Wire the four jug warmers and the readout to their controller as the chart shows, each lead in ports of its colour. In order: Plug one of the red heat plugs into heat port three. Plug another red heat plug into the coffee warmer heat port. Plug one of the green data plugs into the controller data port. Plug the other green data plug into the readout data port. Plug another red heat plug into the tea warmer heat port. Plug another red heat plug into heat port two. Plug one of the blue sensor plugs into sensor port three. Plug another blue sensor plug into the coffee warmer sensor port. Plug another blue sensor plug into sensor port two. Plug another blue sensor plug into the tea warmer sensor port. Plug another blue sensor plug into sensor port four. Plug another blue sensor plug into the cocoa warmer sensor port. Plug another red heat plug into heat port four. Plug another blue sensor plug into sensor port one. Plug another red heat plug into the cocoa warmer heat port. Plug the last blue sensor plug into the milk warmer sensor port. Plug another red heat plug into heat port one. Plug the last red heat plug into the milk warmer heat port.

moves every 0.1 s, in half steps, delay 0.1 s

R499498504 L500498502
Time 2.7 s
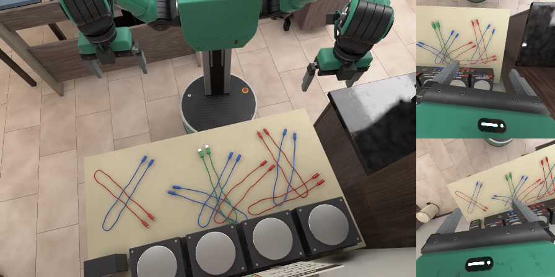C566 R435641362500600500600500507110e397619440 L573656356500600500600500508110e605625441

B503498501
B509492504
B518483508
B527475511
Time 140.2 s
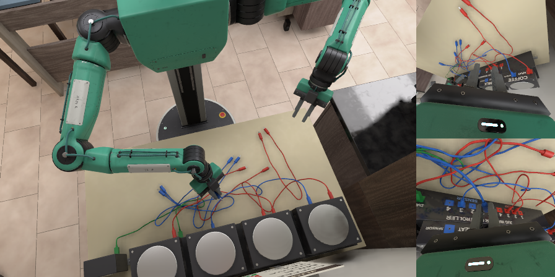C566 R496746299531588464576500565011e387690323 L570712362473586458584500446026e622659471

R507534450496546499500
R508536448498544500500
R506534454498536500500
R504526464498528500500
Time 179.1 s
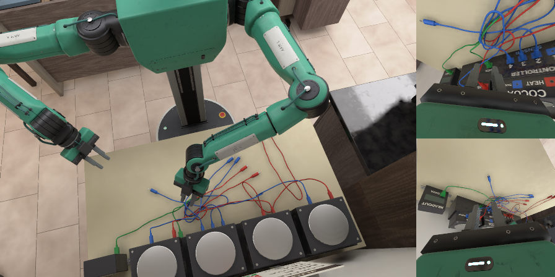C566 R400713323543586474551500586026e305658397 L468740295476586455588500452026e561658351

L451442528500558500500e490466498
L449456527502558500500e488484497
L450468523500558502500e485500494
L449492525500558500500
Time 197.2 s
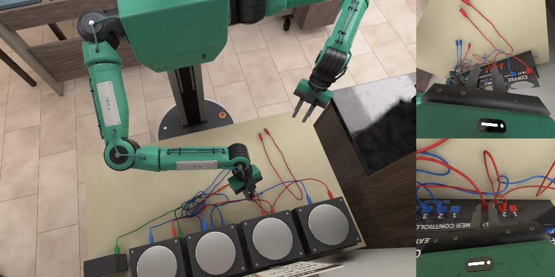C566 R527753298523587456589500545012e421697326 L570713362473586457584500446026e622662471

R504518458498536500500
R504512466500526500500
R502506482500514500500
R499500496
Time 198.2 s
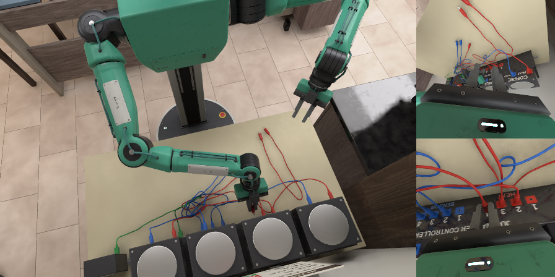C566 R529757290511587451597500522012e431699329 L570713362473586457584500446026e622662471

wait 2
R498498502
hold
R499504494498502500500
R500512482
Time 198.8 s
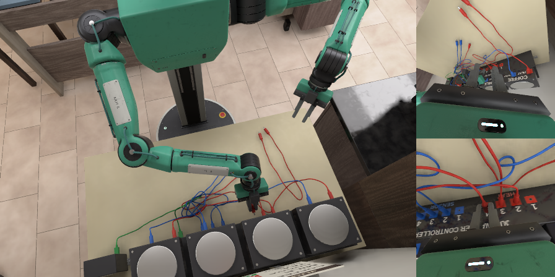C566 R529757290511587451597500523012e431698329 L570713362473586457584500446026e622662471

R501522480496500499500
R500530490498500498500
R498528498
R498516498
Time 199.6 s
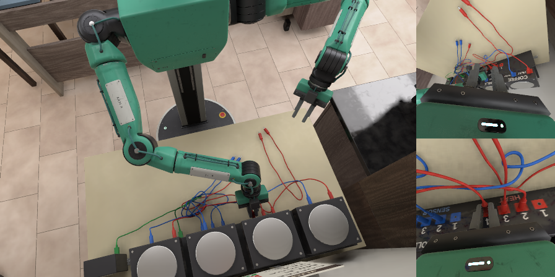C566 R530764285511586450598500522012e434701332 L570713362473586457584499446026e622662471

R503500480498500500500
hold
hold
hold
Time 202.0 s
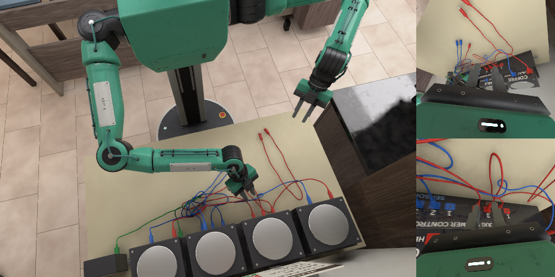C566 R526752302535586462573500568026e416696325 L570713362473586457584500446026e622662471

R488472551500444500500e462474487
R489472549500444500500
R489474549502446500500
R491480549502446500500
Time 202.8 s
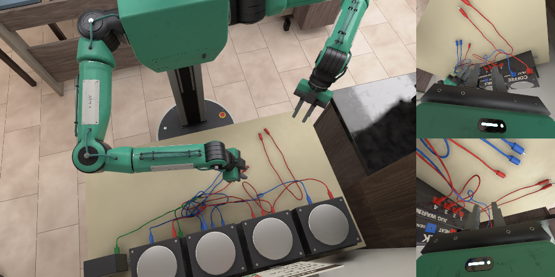C566 R522745322551586499501501600026e402687321 L570713362473586457584500446026e622662471

R490512543502452500500e506498499
R491518541502452500500
R491522541500452500500
R491526541500452500500
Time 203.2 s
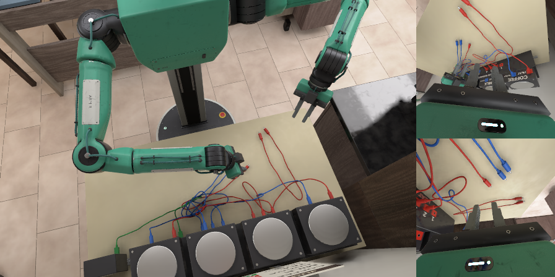C566 R521748331547586518465500594026e403687321 L570713362473586457584500446026e622662471

R489528539500452500500
R489528539500452500500
R492526537500454500500
R492522533500462500500
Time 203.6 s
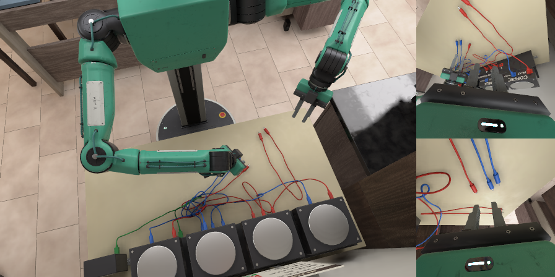C566 R519754339538586533434500575026e406691322 L570713362473586457584500446026e622662471

R492516525498472500500e518504502
R494508515498484500500
hold
hold
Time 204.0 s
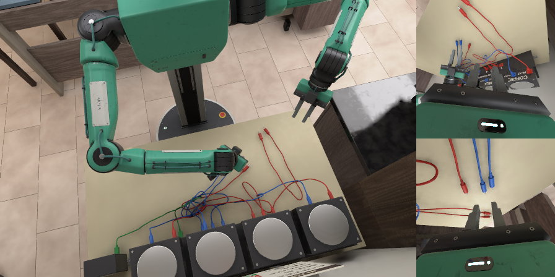C566 R518758343531587539422500563026e409693323 L570713362473586457584500446026e622662471

R500522498500500500496
R503546497
R504556499
R502550498
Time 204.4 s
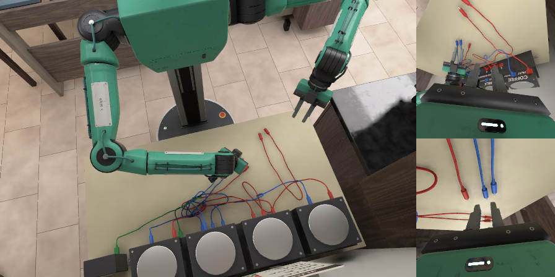C566 R519764343531587539422500563022e411696324 L570713362473586457584500446026e622662471

R500536500
R498522502
R495512503
R493510505
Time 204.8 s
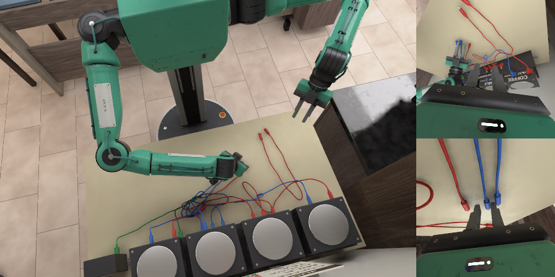C566 R519772343531587539422500562022e412700326 L570713362473586457584500446026e622662471

R493508505
R493508505
R495506503
hold
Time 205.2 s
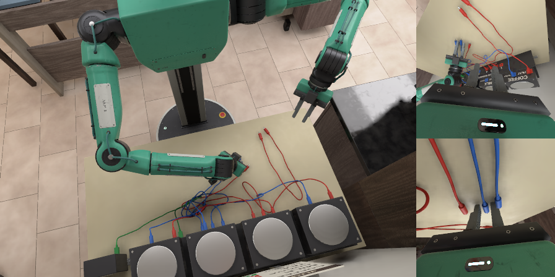C566 R519773343532587539422500563021e411702327 L570713362473586457584500446026e622662471

hold
R496504501502500500479
hold
hold
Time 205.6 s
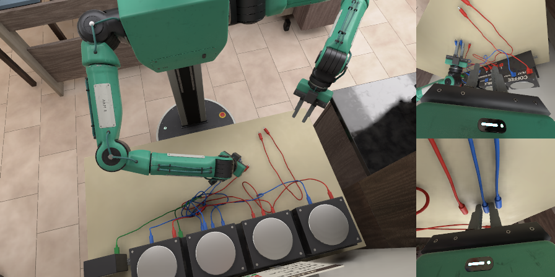C566 R519773343532586540422500563012e411702327 L570713362473586457584500446026e622662471

hold
hold
hold
R492482498500502502500e500482492
R488458491500508502500
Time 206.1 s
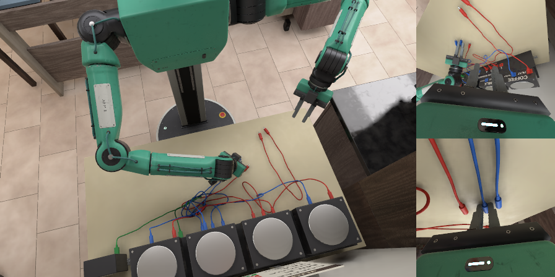C566 R518773343532586540422500563011e411702327 L570713362473586457584500446026e622662471

R490438481500524500500
R489436477500540500500
R490438471500550500500
R492442465500552500500
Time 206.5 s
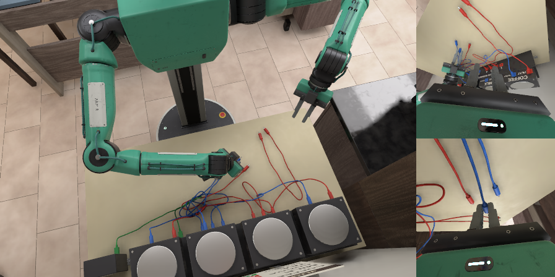C566 R516761338539587531438500578011e405695324 L570713362473586457584500446026e622662471

R490446463500554500500e466464488
R491448461500554500500
R491450461500554500500
R491448461500554500500
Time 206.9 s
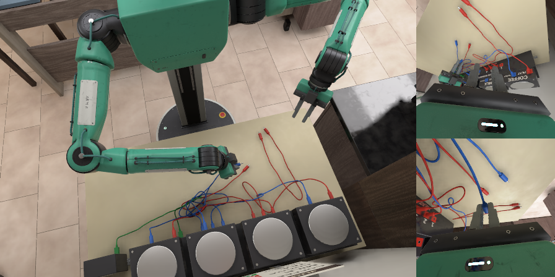C566 R515750330548587513474500596011e397688321 L570713362473586457584500446026e622662471

R489448460500554500500
R489452460500554500500
R489460458500554500500
R489466457500554500500
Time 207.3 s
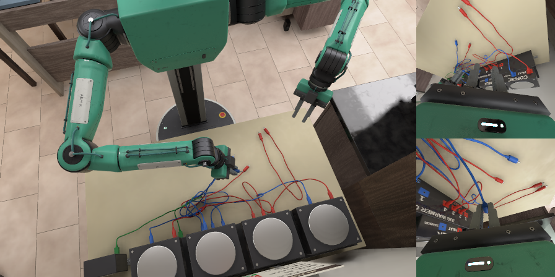C566 R513739321550587493514500599011e393683320 L570713362473586457584500446026e622662471

R488476454500554500500e507492497
R486486452500554500500e511496498
R485498447500554500500e515502499
R486508445500554500500e520510501
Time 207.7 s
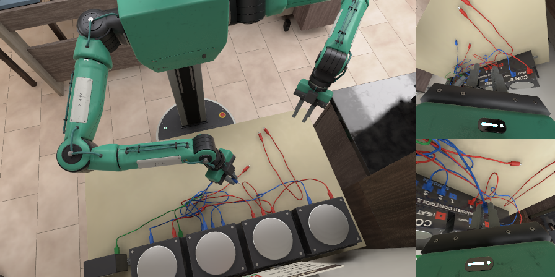C566 R511735310543587475552499585012e394682320 L570713362473586457584500446026e622662471

R486518444498554502500e524520503
R486526444498554502500e530524505
R489536448500550500500e534526506
R492546453500548500500e537530508
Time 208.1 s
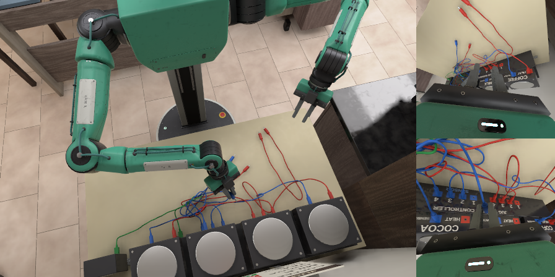C566 R508740298529587460581500558012e399685320 L570713362473586457584500446026e622662471

R496556456500544500500e542536512
R498562463500540500500e544538514
R500556471498532500500e540532513
R502542482498524500500
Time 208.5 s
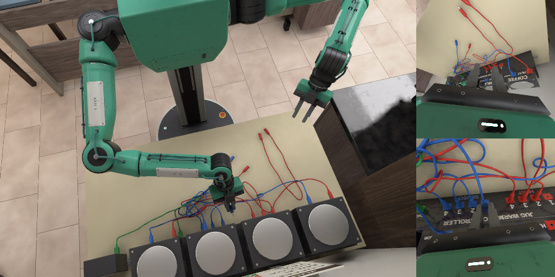C566 R508752288515587453595500530011e407692323 L570713362473586457584500446026e622662471

R500524492
R498506500500504500500
R498498502
hold
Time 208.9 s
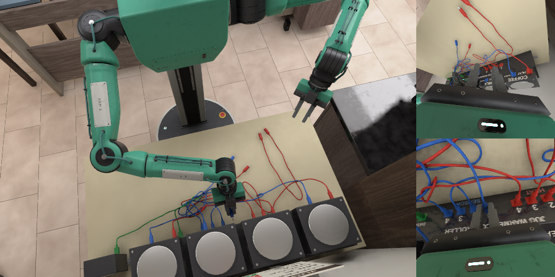C566 R509757286511587451598500522011e411696324 L570713362473586457584500446026e622662471

R498500500
R502508490498498500500
R504518481496498499500
R503528486496500499500
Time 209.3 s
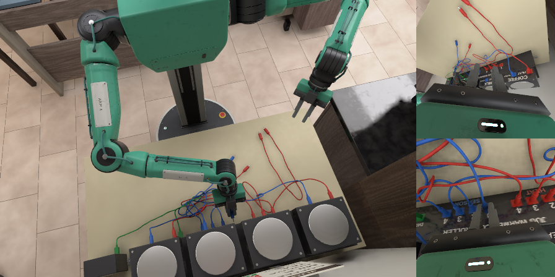C566 R509758285511586451597500523011e411696324 L570713362473586457584500446026e622662471

R499532496
R498522498
R499506494
R500500490
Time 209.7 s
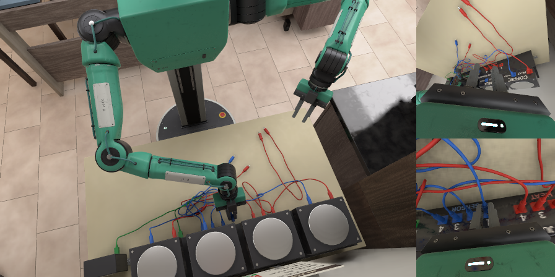C566 R510764283511586450597500522011e413699326 L570713362473586457584500446026e622662471

R501498488
R500498492
hold
R499498496
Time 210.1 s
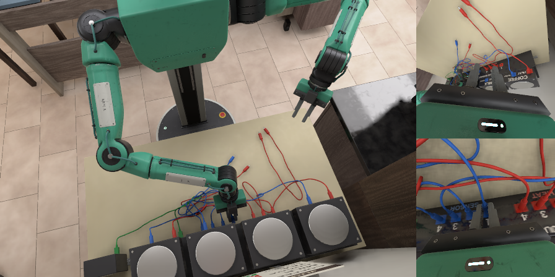C566 R510764281511586450597500522011e414699326 L570713362473586457584499446026e622662471

hold
R499498496
R500498492
R501498488
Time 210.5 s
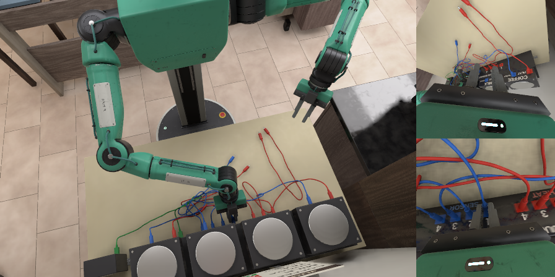C566 R510764281511586450597500522012e414699326 L570713362473586457584500446026e622662470

R502498482
R503498478e513492497
R503498480
hold
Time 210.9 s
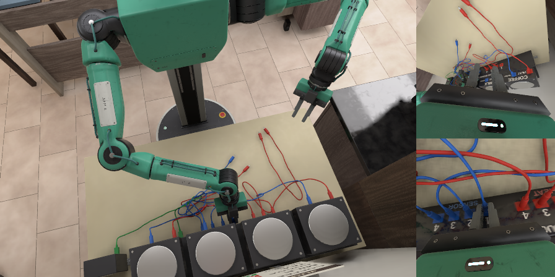C566 R511764279511586451598500522012e416698326 L570713362473586457584499446026e622662470

hold
R499498496
R497498503
R497498505
hold
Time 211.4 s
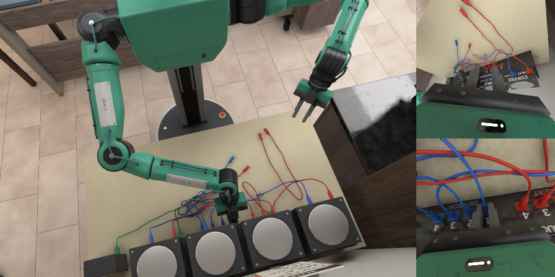C566 R511764279511586450598500522012e415698326 L570713362473586457584500446026e622662470

hold
R497498505500500500511
hold
hold
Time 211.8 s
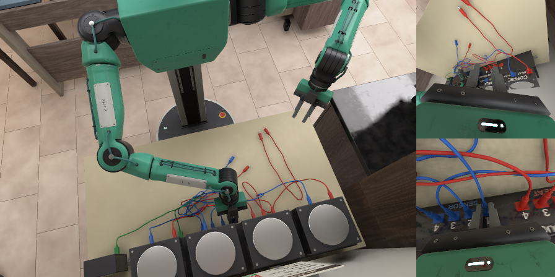C566 R511764279511586450597500522023e415698325 L570713362473586457584500446026e622662471

L498498502
R498494502
R494476515500498500500
R490456533500494500504
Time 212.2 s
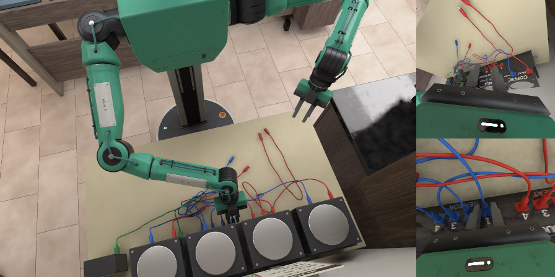C566 R510764280511586450597500522022e415698326 L570713362473586457584500446026e622662471

R485454556500476500500
R483460572500456500500e439476488
R487456573502446500500e440468486
R497448565502442500500e452462487
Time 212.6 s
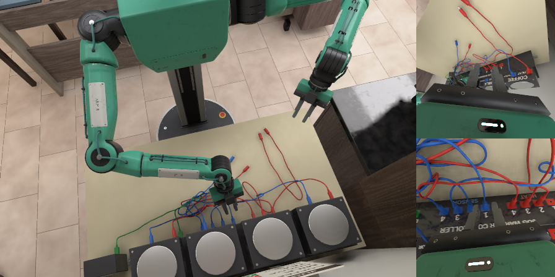C566 R508756290520586452592500539026e405695323 L570713362473586457584500446026e622662471

R509440558502440500500e464458488
R519430550500442500500e478452487
R522426546500442500500e487450487
R520428546502442500500e491450488
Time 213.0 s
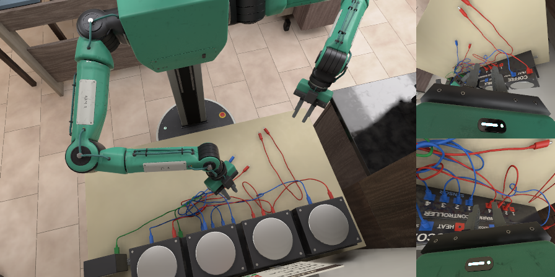C566 R510743302537586465568501574026e397685320 L570713362473586457584500446026e622662471

R521442544502442500500e496460491
R521458544500442500500e506470493
R519476541500444500500
R520492539502446498500
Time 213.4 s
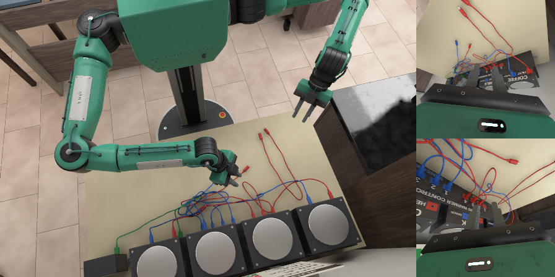C566 R515731312548586484530501595026e396676318 L570713362473586457584500446026e622662471

R518510539502448498500
R516524539500448500500
R516540537500448500500
R517552535500450500500
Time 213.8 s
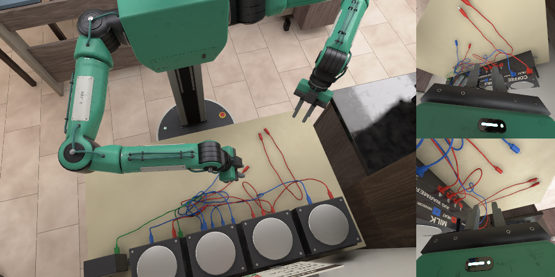C566 R519732320550586505491500600026e399678318 L570713362473586457584500446026e622662471

R516560537500452500500e537536508
R514562536498452500500e543534510
R513562534498450500500
R513560534500452500500
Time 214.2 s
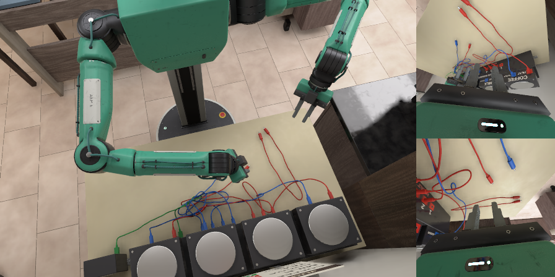C566 R523745327545587522455500589026e406685320 L570713362473586457584500446026e622662471

R512552529500460498500
R509540523498468500500
R503520513498482500500
hold
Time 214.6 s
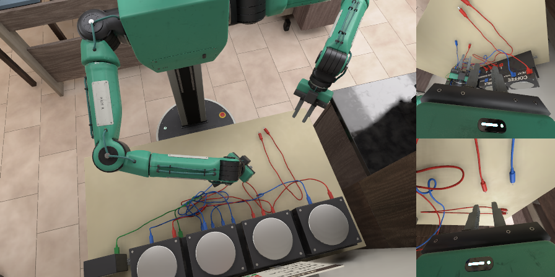C566 R526757333536587535430500572026e415693323 L570713362473586457584500446026e622662471

hold
hold
R498526502500502500500
R500554502e514524511
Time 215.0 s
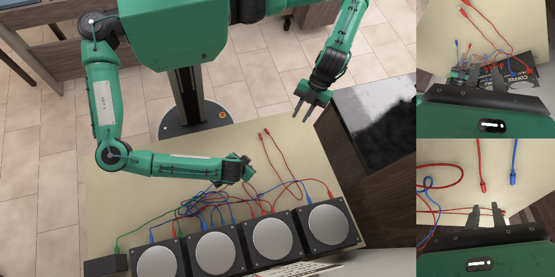C566 R526758334535587536428500570026e416693324 L570713362473586457584500446026e622662471

R502566502500502500500
R500560500
R498544502
R498526502
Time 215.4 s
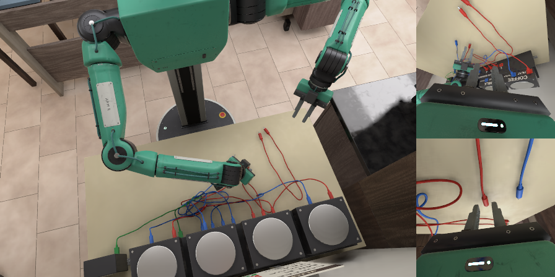C566 R527771334535587536429500571026e418700327 L570713362473586457584500446026e622662471

R498512502
hold
hold
hold
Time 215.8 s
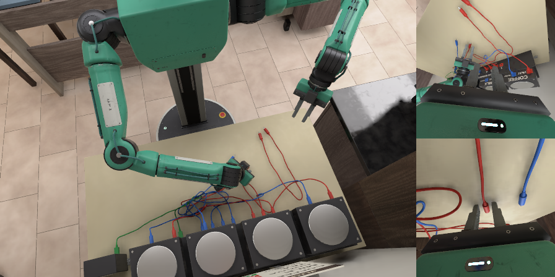C566 R527773334536586535429500571026e418701328 L570713362473586457584499446026e622662471

R497506503500500502474
hold
hold
R497506505500500500500
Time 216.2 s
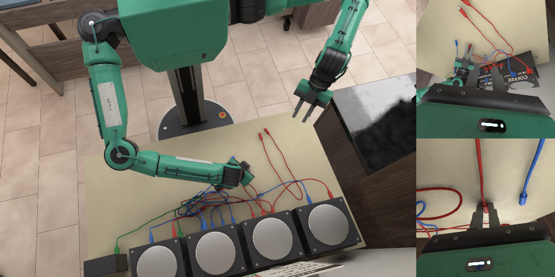C566 R527773333535587535429500571012e419701328 L570713362473586457584500446026e622662471

hold
hold
R492482500500502500500
R487458495500508500500
R486440489500526500500e468462478
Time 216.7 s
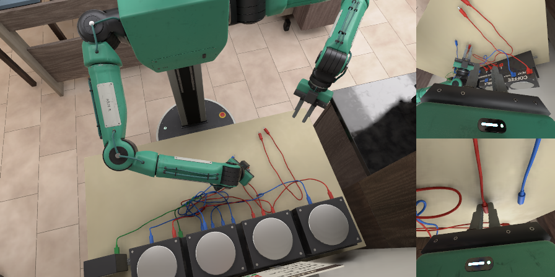C566 R526771333536587534431500572012e418701327 L570713362473586457584500446026e622662471

R486438489502542500500e460460478
R485440486500552500500
R483446484500554500500
R480454479500554500500
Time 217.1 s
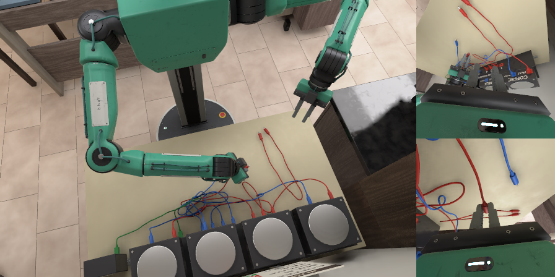C566 R523759330545587521457500590012e409693323 L570713362473586457584500446026e622662471

R475458476500556500500
R472462471500556500500
R470464469500556500500
R468466468502556500500
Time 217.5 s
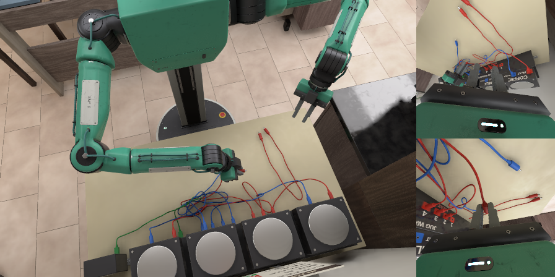C566 R519750324550587501497500600012e400687321 L570713362473586457584500446026e622662471

R467464466500554500500e478490499
R467468464500554500500e482488498
R467470466500556500500
R465474465500556500500
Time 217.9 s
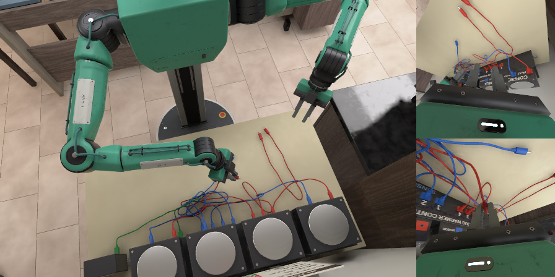C566 R512743316546587482537500593012e394685321 L570713362473586457584500446026e622662471

R463476463500556500500
R461480462500556500500
R464482459500556502500
R469490456500552502500e515500499
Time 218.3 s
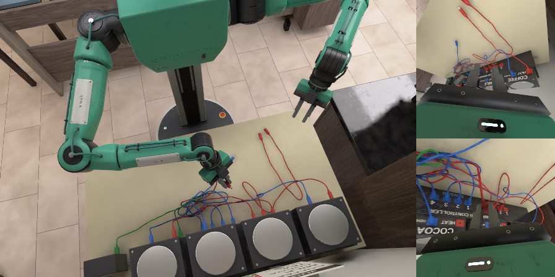C566 R504738308535587464572500569012e392686321 L570713362473586457584500446026e622662471

R479498450498550500500e521502499
R488506444498548500500e531506499
R495514441500546500500
R500518447500538500500
